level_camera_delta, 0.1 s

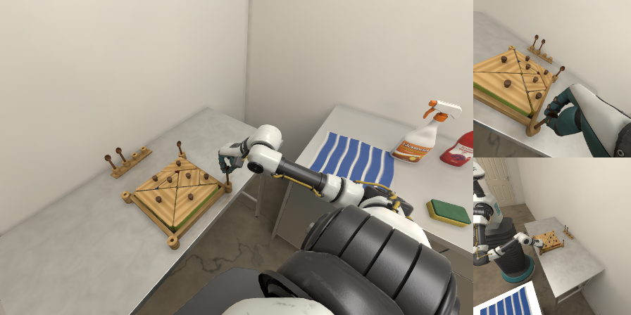R -35 536 451, -14 99 -3, -78 -10 61, 0, tips 15 39 124, 23 52 126, 7 53 125, -10 43 56, -22 42 51. Base. Head -40 46. Camera 1530, 0 72 69, 100 0 0

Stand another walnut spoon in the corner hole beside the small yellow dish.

R499505501500500500501t499507497i499496499m499494497r500499500l501499500 B500500500
